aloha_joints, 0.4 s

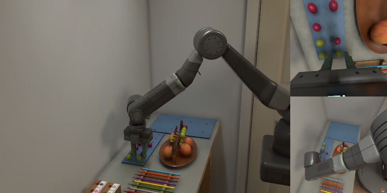R joints -23 58 66 0 56 113, 646 183 38, 0 0 -100, -100 -1 0, 34. Torso joints 457. Camera 183 1209 703, 36 -87 -34, -93 -37 -5
[-0.409, 1.015, 1.154, -0.004, 0.974, 1.973, 0.31, 0.457]

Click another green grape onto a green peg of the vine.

[-0.410, 1.034, 1.157, -0.004, 0.950, 1.973, 0.31, 0.457]
